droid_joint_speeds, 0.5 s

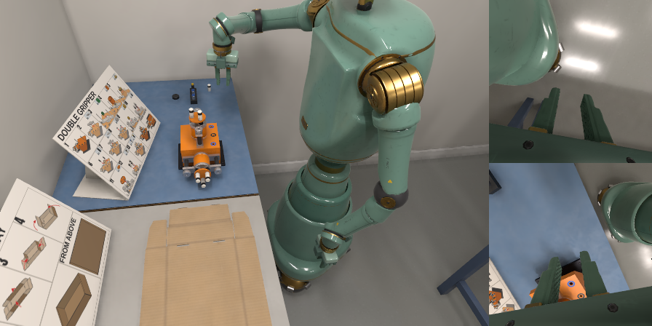R joints 61 51 -55 118 124 -133 33, 410 -244 1013, 0 1 -100, -96 26 1, 26. L joints -12 19 -35 50 18 -30 36, 74 282 483, 0 0 -100, 2 100 0, 30. Torso joints 377. Base. Camera 512 805 1638, -13 -69 -71, -99 16 3

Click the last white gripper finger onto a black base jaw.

[-0.63, 0.34, 0.53, -0.42, -0.50, 0.47, -1.16, 0.73, -0.01, 0.00, 0.00, 0.02, 0.00, -0.01, 0.01, 0.73, -0.002, 0.000, 0.000, 0.000]
